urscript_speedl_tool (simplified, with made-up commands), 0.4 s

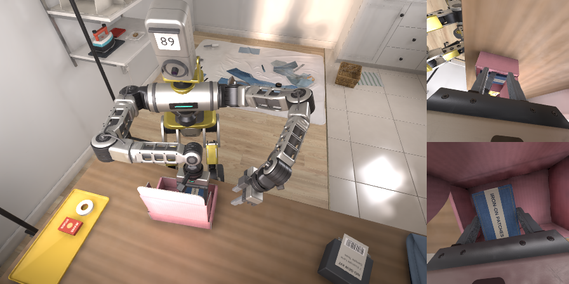R -76 780 389, -4 97 -25, -99 0 16, 77. L 77 714 361, -50 86 8, -15 0 -99, 40. Base. Camera 850, 0 76 65, 100 0 0

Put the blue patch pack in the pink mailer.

right: speedl(in_tool([-0.020, -0.006, 0.104, 0.00, 0.00, 0.00]), a=5)
right: rq_move(99)
left: speedl(in_tool([0.000, 0.000, 0.000, 0.00, 0.00, 0.00]), a=5)
left: rq_move(162)
set_base([0.000, 0.000, 0.000])
